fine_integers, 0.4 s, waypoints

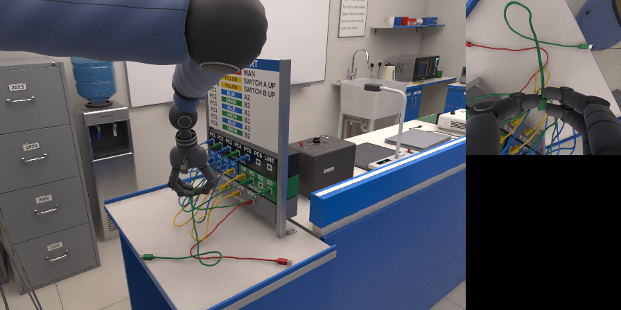R 650 -193 989, 15 16 -98, -72 69 1, 6, tips 0 -17 159, 15 9 161, -15 14 161. Base. Camera 182 -1051 1464, 55 76 -34, 80 -59 -2
64994,-19274,98919,-11585,27008,1352,596,0,-1697,15922,1517,901,16100,-1517,1398,16055,0,0,0

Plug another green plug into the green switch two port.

70464,-21582,100617,-5207,28594,1315,0,0,297,14597,1517,-782,14989,-1517,-234,15123,3,1,-1
